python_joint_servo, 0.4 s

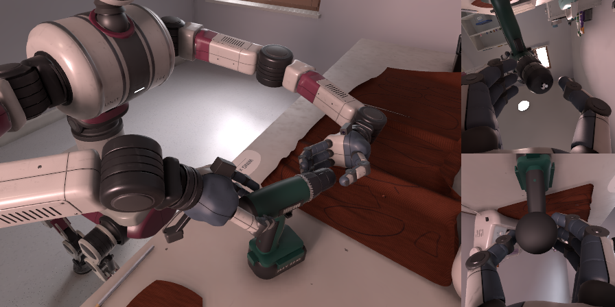R joints 127 58 90 100 116 49 62, 720 -169 194, 35 68 -64, -89 45 0, 54, tips 0 -38 145, 23 27 146, 0 34 146, -23 29 146. L joints 113 16 84 39 5 -72 151, 793 -18 190, -9 -100 0, 94 -8 32, 61, tips 0 40 145, 23 -38 147, 0 -39 147, -23 -38 147. Torso joints 54. Camera 880 -495 580, -43 67 -60, 84 55 1
right.servo_j([2.212, 1.015, 1.579, 1.741, 2.023, 0.858, 1.074])
right.gripper.move(0.054)
right.move_thumb(0.000, -0.038, 0.145)
right.move_index(0.023, 0.027, 0.146)
right.move_middle(0.000, 0.034, 0.146)
right.move_ring(-0.023, 0.029, 0.146)
left.servo_j([1.979, 0.280, 1.468, 0.674, 0.088, -1.265, 2.632])
left.gripper.move(0.061)
left.move_thumb(0.000, 0.040, 0.145)
left.move_index(0.023, -0.038, 0.147)
left.move_middle(0.000, -0.039, 0.147)
left.move_ring(-0.023, -0.038, 0.147)
torso.move(0.054)

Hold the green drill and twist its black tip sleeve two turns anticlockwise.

right.servo_j([2.214, 1.012, 1.579, 1.739, 2.024, 0.860, 1.075])
right.gripper.move(0.091)
right.move_thumb(0.000, -0.058, 0.145)
right.move_index(0.023, 0.053, 0.146)
right.move_middle(0.000, 0.055, 0.146)
right.move_ring(-0.023, 0.053, 0.146)
left.servo_j([1.986, 0.342, 1.461, 0.723, 0.095, -1.264, 2.629])
left.gripper.move(0.076)
left.move_thumb(0.000, 0.048, 0.145)
left.move_index(0.023, -0.046, 0.146)
left.move_middle(0.000, -0.046, 0.147)
left.move_ring(-0.023, -0.046, 0.147)
